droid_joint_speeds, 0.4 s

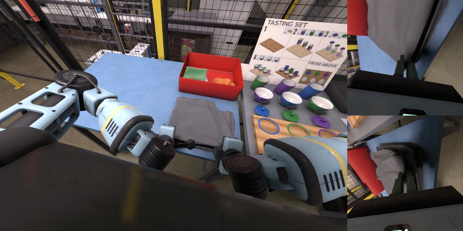R joints 113 32 -120 142 -156 91 26, 401 -124 54, 67 4 -75, -74 -4 -67, 9. L joints 104 24 -109 137 28 -103 28, 394 84 53, 66 2 -75, -75 -5 -66, 8. Torso joints 408. Base. Head 14 54. Camera 183 18 504, 56 14 -81, 25 -97 0

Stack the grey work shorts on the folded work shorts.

[-0.01, 0.01, -0.02, 0.00, -0.02, -0.01, 0.00, 0.95, -0.01, -0.02, -0.01, -0.02, -0.01, 0.00, 0.01, 0.96, 0.000, 0.000, 0.000, 0.000, 0.00, 0.00]
